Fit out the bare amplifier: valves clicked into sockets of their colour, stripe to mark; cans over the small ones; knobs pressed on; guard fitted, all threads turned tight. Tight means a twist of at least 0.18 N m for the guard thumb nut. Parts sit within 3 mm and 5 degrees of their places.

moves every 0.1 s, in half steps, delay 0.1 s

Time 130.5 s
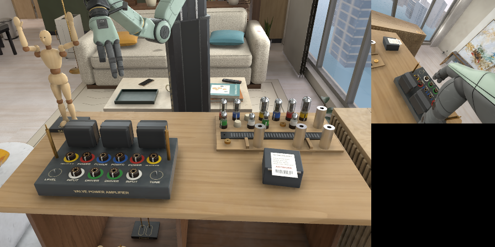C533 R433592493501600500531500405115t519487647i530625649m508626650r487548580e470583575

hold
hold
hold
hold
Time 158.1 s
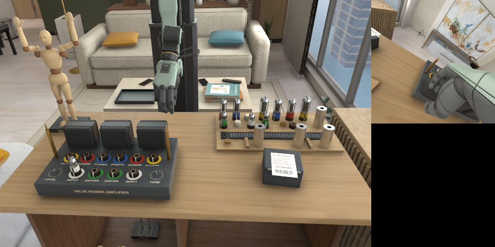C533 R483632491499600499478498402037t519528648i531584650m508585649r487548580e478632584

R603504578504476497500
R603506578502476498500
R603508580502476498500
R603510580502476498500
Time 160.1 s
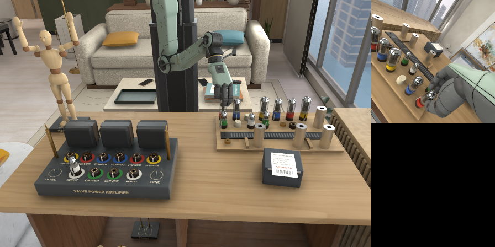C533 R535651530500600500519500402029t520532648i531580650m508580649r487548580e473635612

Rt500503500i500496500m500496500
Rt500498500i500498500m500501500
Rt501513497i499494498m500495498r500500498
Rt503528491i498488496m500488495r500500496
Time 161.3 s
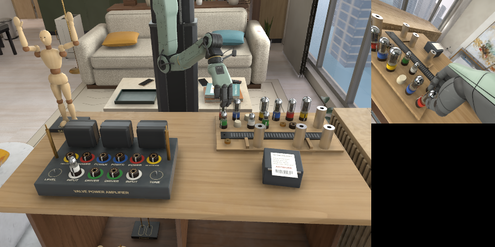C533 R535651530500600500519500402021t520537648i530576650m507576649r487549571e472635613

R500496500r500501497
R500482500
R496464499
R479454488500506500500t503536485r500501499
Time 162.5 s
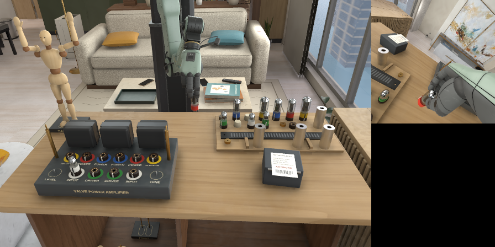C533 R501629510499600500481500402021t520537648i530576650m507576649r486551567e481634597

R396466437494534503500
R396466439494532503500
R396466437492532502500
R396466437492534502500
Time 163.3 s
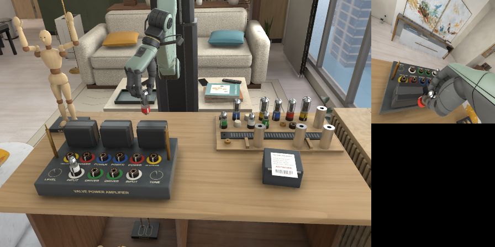C533 R455615482498600495435495424021t520537648i530576650m507576649r486551567e475626568

R400494424500540498500
R398502424500540500500
R398510426500540500500
R403528433500538498500
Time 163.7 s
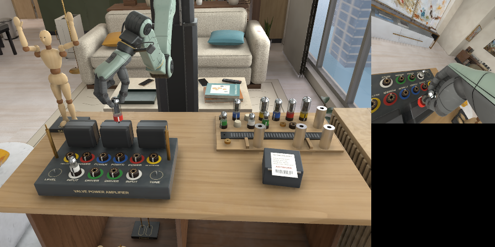C533 R433614466499600497415497447021t520537648i530576650m507576649r486551567e467617552

R409542440500536500500
R417552451502534500500
R425558458502532500500
R441560467502524502500
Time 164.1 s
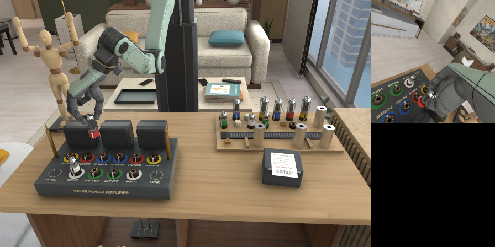C533 R413623454501600499404501471021t520537648i530576650m507576649r486551567e460608542

R466556480500514502500
R486542491498506502500t502535486
hold
hold
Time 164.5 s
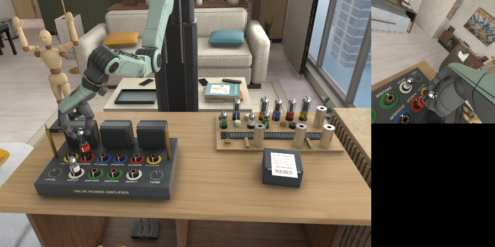C533 R406634451500600500402500481021t519537648i530576650m507576649r486551567e456604539

hold
R500502500
hold
hold
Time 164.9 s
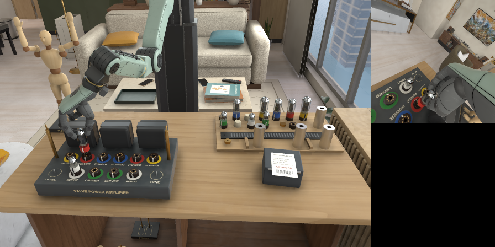C533 R406634451500600500402500481021t519536648i530576650m507576649r486551567e457605539

R502502500498500500500
R502504498496500501500
R500508498
R500512500
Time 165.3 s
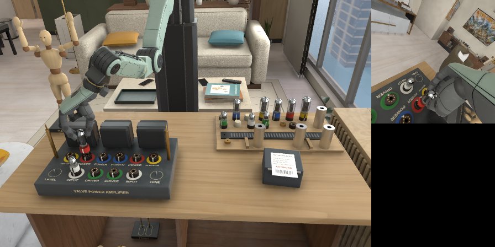C533 R406634450499600498402499481021t519536648i530576650m507576649r486551567e457605540

R500514502
R500514502
hold
hold
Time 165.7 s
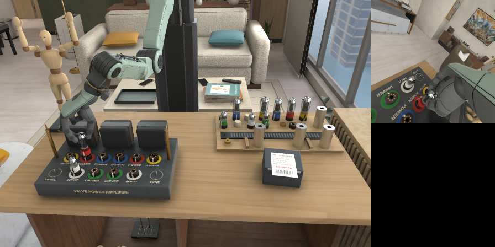C533 R406638451500600498402499481021t519536648i530576650m507576649r486551567e457606541

hold
hold
R500504500
R502510498
R502516498
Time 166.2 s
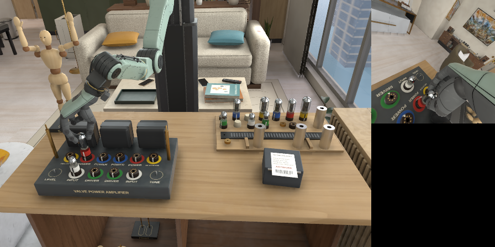C533 R406638450499600498402499481021t519536648i530576650m507576649r486551567e457606541

R500518500
R500524502
R500530502
R500534500t505536485i498481493
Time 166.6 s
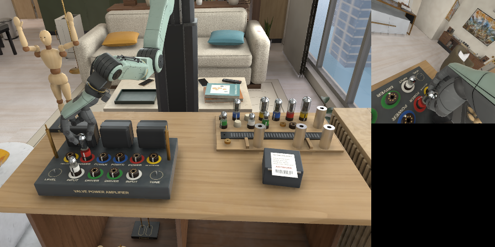C533 R406639450499600497402498481020t519536648i530576650m507576649r486551567e457606541

R500538500
R500538500
R500540500
R500542500
R500540500
R500528500
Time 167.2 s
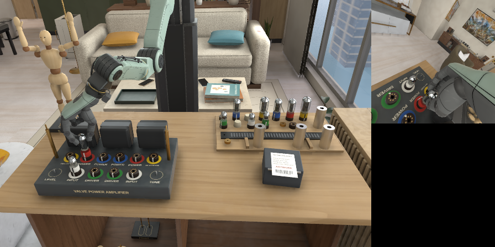C533 R406639450499600497402498481020t519536648i532575649m507576648r486551567e457607541

R500514500
R500502500
R500494500
R500492500
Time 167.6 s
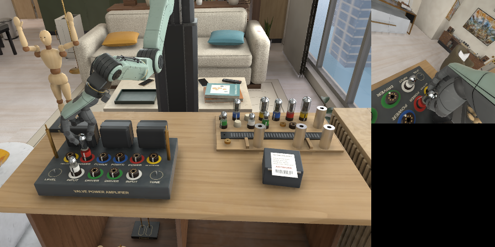C533 R406639450499600498402499481020t519536648i532575649m507576649r486551567e457607541

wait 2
R500496500t502519494i498491497m500491497
R500498500t500501500i500499500m500499500
Rt500499500i500501500m500501500
R500500500
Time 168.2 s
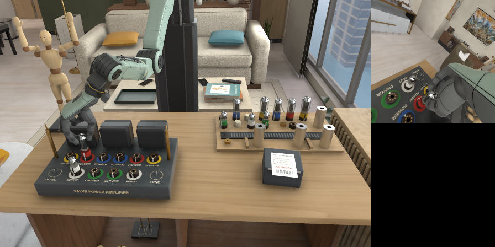C533 R406639450499600498402499481022t519535648i532575650m507577649r486551567e457606541

Rt500500499i500501499m500501499
Ri500501500
R500496502t500499500i500503500m500502500
R500476502t500498500m500503500
R507458503m500502500
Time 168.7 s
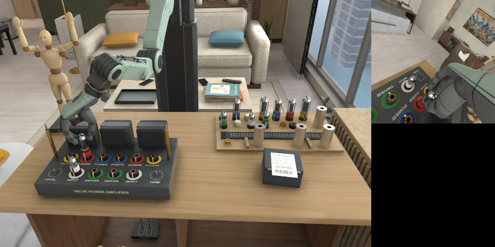C533 R406638450499600498402499481027t519533648i532578649m507579649r486551567e457606541

R531452514500492502500r500498505
R561462531502484502500t501499501i499501501m501500501r500499506
R592478545502476500500t501500501r500499508
R613492556502470500500i499501500r500499507
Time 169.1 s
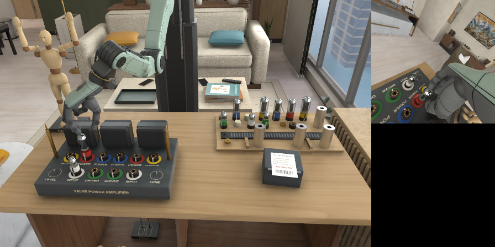C533 R413629453499600498403498475031t519531648i532580650m507581649r487550571e460608542

R620502560504468499500r500499506
R620508562504468499500r500499503
R620512562504468499500
R620512562506468499500r500500501
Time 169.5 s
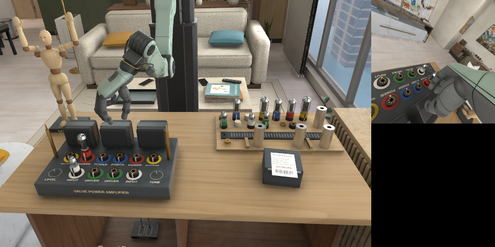C533 R438628466498600499412498453031t519531649i531581650m508581650r487549579e471619555

R620512562506468497500
R620512562506468497500
R620514562506468497500
R618514561504468497500
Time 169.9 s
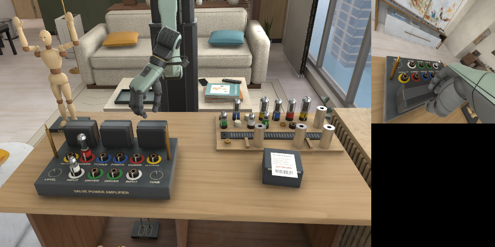C533 R464630479499600501425500434031t519531649i531581650m508581650r487549580e479627569

R618516561504468497500
R620518562506468497500
R620520562504466497500
R620522560502466498500
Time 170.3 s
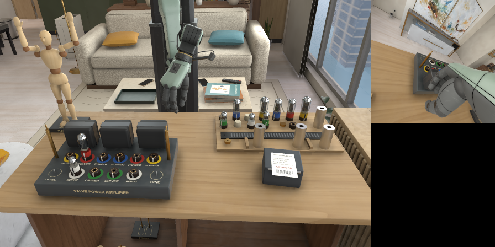C533 R490633492499600503443501418031t519531649i531581650m508581650r487549580e485631581

R620524560499466496500
R618528561499464496500
R613534559499464496500
R606538553497468496500
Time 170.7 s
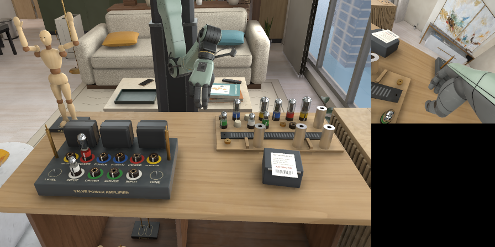C533 R516638505499600501466501406031t519531649i531581650m508581650r487549580e487633592

R577542538500478498500
R545540522500486498500
R520528510
hold
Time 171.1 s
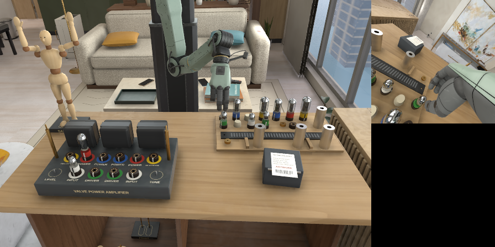C533 R533646513499600500483499401031t519531649i531581650m508581650r487549580e485634599

hold
hold
R500516500
R500532500t500502500i500499500m500498500
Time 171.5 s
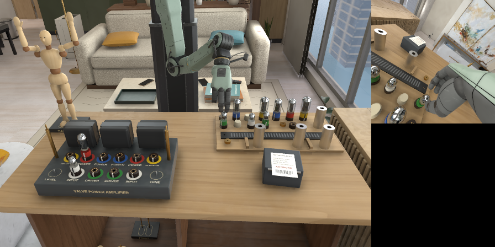C533 R534648514500600500484500401031t519531649i531581650m508581650r487549580e485634599

R500536500t500505500i500496500m500495500
R500532500i500496500
R500524500t500504500i500496500m500495500
R500516500t500504500i500496500m500495500
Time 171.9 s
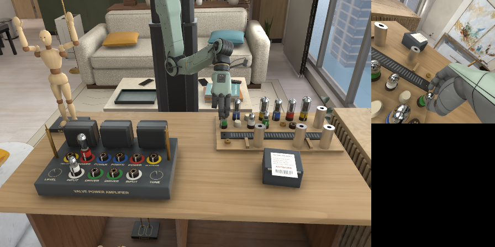C533 R534655514500600500484500401023t520535649i531578650m508577650r487549580e482634602

R500508500t500499500i500496500m500498500
Ri500495500m500501500
Rt501509498i499497499m500496498r500500499
Rt502524493i498492497m500489496r500500497
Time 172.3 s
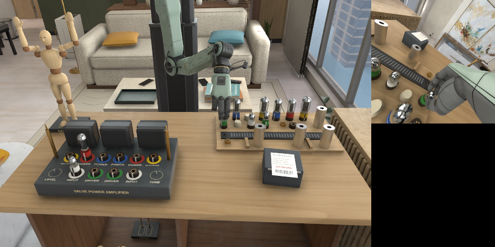C533 R534657514500600500484500401021t519534649i531574650m508575650r487549580e482635603

Rt503531489i498489495m499486494r500500496
Ri498488496r500500496
R500496500i498487496r500500497
R500480500t502527490m500486494r500500497
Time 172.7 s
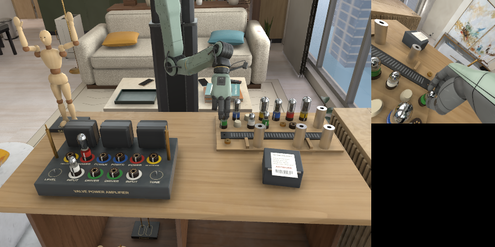C533 R534657514500600500484500401016t520539648i531574650m507574650r487549576e482635603

R497462496500498500500i498486495r500500497
R480446481502494500500
R458438463502492500500r500501497
R438438445502488500500t502529489i498486495m500485494r500501497
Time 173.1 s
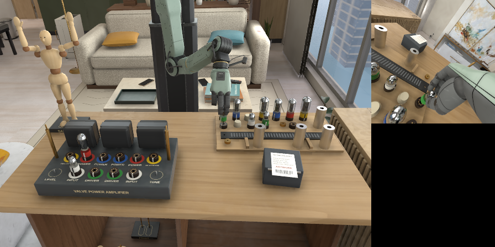C533 R532650512500600500486500401016t520538648i531574650m508574650r487549572e484634600

R424440431502484500500t503534486i497483494m499483492r500501497
R418444426500482500500t504538484i497481493m499481491r500501498
R418450426500482500500r500501498
R416452425500482500500r500502499
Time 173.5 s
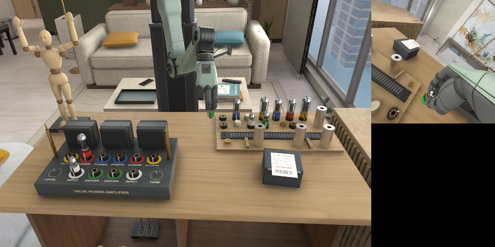C533 R517636498501600502497502400016t520539648i530574650m508574650r487550569e485632589

R413450421498480500500
R411452418498480500500
R408456416498478500500
R408462416498478500500
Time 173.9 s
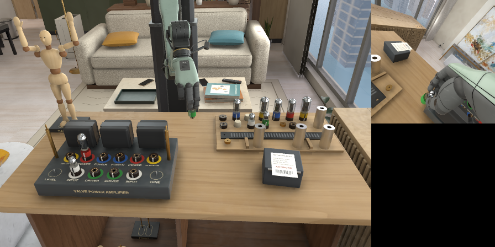C533 R497626481501600502513502401016t520539648i531574650m508574650r487552568e480627571

R406472414498478500500
R402488415498476500500
R400506417498476500500
R407520422498478500500
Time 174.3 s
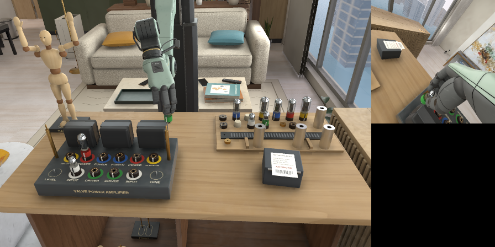C533 R476620462501600502531501405016t520539648i531574650m508574650r487552568e469618553

R412526425496480501500
R422530432496480501500
R429530438498482500500
R434528444498484502500
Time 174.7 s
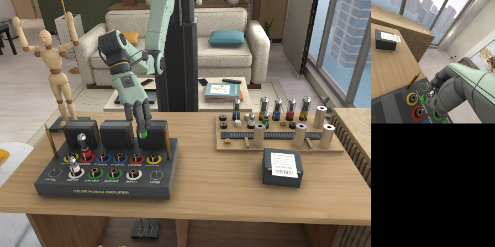C533 R456625446501600501547501412016t520539648i531574650m508574650r487552568e457608543

R441528450498486502500
R453528458498488500500
R460526461498490500500
R462526463498490502500
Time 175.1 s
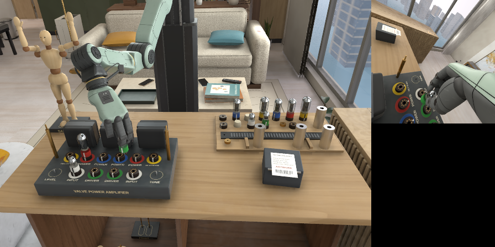C533 R443631435501600501557501418016t520539648i531574650m508574650r487552568e449597534

R470534471498492502500
R480542481498496500500
R492534489498498500500
hold
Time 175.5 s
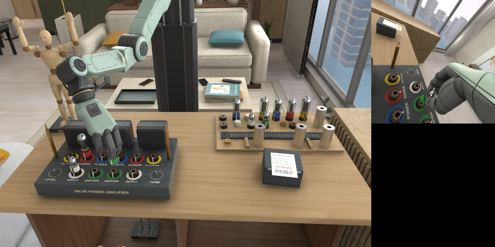C533 R435638429501600501561500421016t520539648i531574650m508574650r487552568e444587529

hold
hold
hold
hold
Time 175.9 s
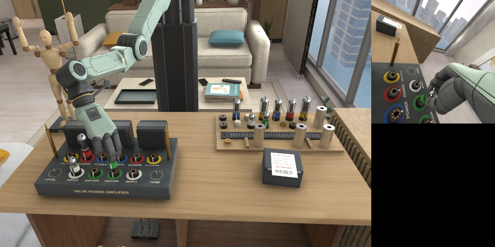C533 R435639428500600500562500421016t520539648i531574650m508574650r487552568e444587529

R500504502498500502500
R500506502497500505500
R500510502
R500510500
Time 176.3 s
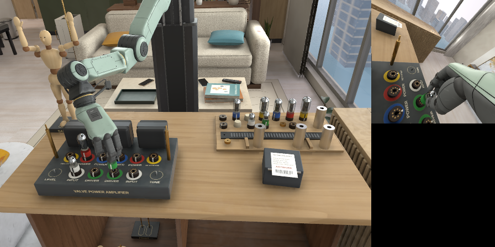C533 R435640428499600499562500421016t520539648i531574650m508574650r487552568e444589530

R500514502
R500514502
hold
R500502500
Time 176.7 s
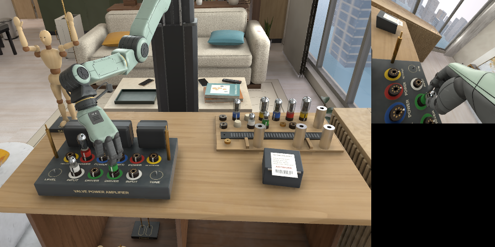C533 R435643429498600499562500421016t520539648i531574650m508574650r487552568e445590530

hold
hold
R500504500
R500510498
R502514498t503537484
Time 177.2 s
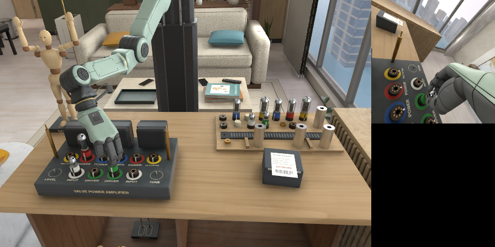C533 R435644429498600499562500421016t520539648i531574650m508574650r487552568e445589530

R502518500
R500526500
R500532500
R500536502t504538483
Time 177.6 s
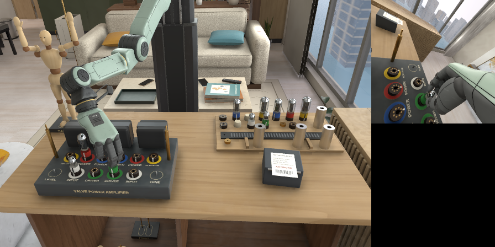C533 R435644428498600498562499421016t520539648i531574650m508574650r487552568e444589530

R502538500
R502542500
R502544500
hold
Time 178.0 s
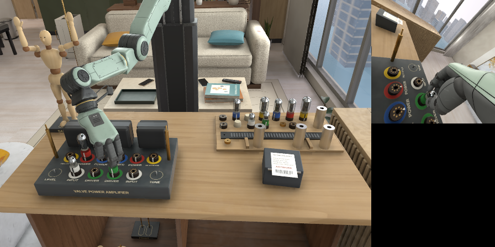C533 R435645428498600497562499421016t520539648i531573649m508573649r487552568e444588530

hold
R502530500
R502516500
R502504500
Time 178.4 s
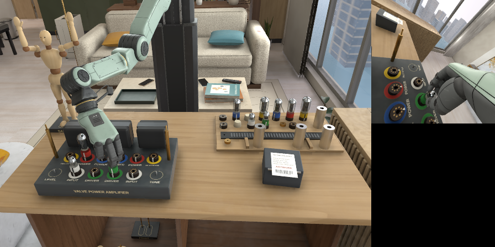C533 R435645428498600498562499421016t520538648i531573649m508573649r487552568e444589530

R502494500
R502492500
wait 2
R502496500t502520493i498491497m499490496
R502498500t501500500i500499500m500499500
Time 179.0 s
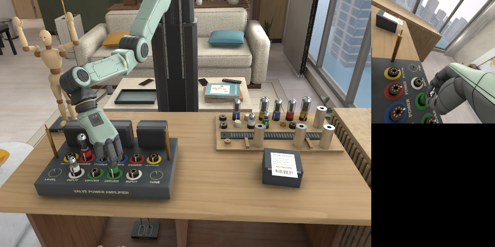C533 R435644428498600499562500421016t520538648i531573649m508573649r487552568e445589530

R502500500t500499500i500501500m500501500
hold
Rt500501500i500501500m500501500
Rt500501500i500501500m500501500
Rt500497499i500505500m500505500
Ri500504500
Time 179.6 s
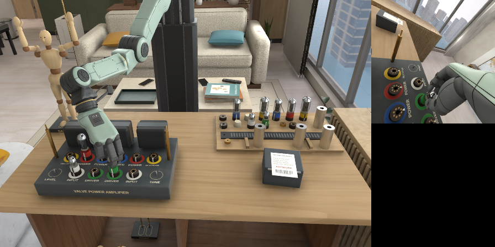C533 R435644428498600499562500421022t520535649i531575650m508576650r487552568e445589530

R500500500i500502500m500503500
R500496500t500498500i500501500m500501500r500498504
R500478502t500496501i500505500m500504500r500497507
R505460505t500493501i500508500m500507500r500497508
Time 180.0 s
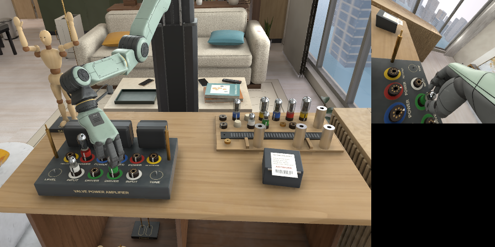C533 R435644428498600499562500421029t520532648i531579650m508580650r487551570e445589530

R520454517r500499506
R538458529500500500500m500504500r500500505
R550464537r500500503
R560468545500502500500
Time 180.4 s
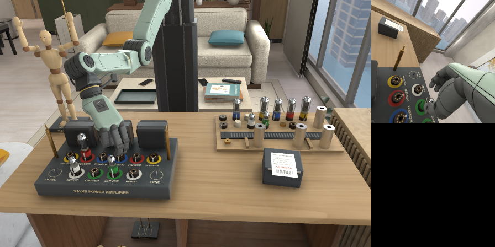C533 R441634433498600498562500421042t519525649i531587650m508587650r487549578e447594533

R565472551
R572474555r500500501
R583472561500502498500
R591474568
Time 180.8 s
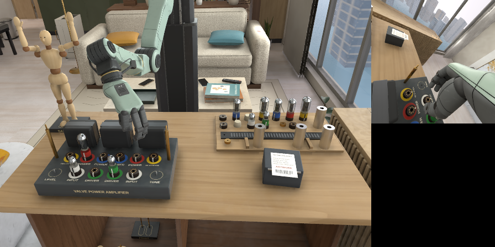C533 R456627444497600497560499420043t519525649i531587650m508587650r487549580e455605540

R598480573502502500500
R604486574502502502500
R607492571502502502500
R607498569502502500500
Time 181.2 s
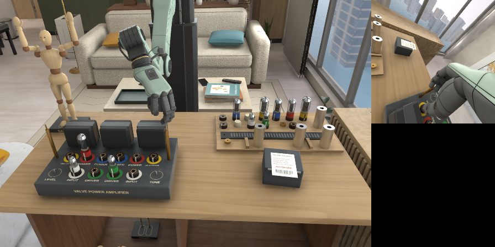C533 R477623459496600496559499419043t519525649i531587650m508587650r487549580e466615550

R607502571502502500500
R607504571500502502500
R607504571500502502500
R607504571
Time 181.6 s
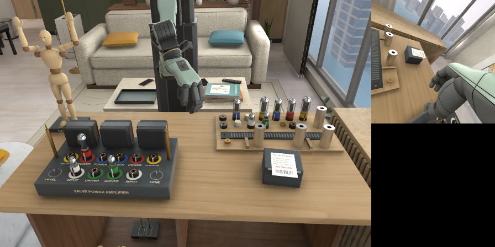C533 R501623474495600496557499418043t519525649i531587650m508587650r487549580e477623561

R605506569500502500500
R603508570500504502500
R604508572
R604510572500502500500
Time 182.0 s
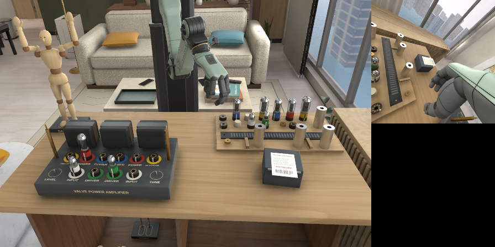C533 R524624490493600496555500417043t519525649i531587650m508587650r487549580e487627571

R604510572500502500500
R604512572500502502500
R603516570498502502500
R601520570
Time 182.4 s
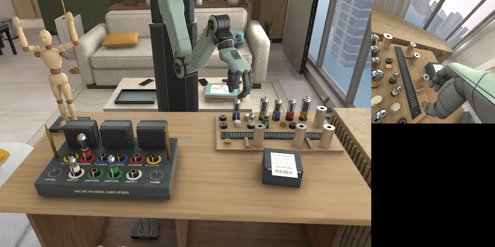C533 R547627505491600495553500415043t519525649i531587650m508587650r487549580e495629580

R602522572498502502500
R599526570
R595530567498502502500
R578536554
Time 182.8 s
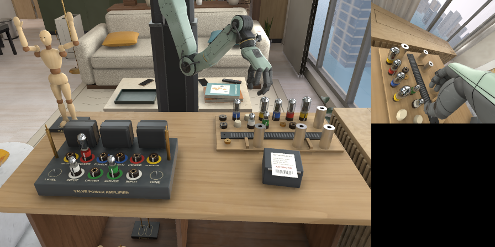C533 R569632521489599494552500414043t519525649i531587650m508587650r487549580e502629588

R552538537500500500500
R526532519500500500500
R507516505
R500504500
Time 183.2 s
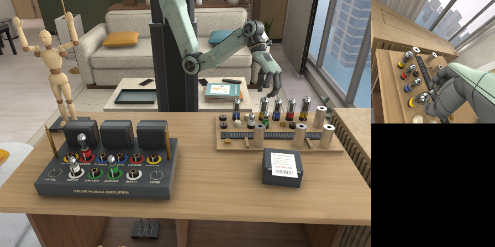C533 R579639528487599493551500414043t520525649i531587650m508587650r487549580e505629592

hold
hold
R500518500
R500536500t500503500i500499500m500498500
